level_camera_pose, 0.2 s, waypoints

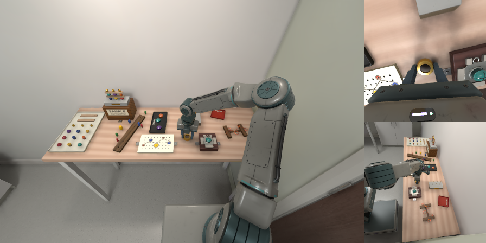R 29 673 534, -1 100 0, 99 1 -16, 43. Head 0 46. Camera 696, 0 72 70, 100 0 0
R507668383499600500599501484043 E500500

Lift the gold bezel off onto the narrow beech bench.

R508670383499600500599501483028 E499500
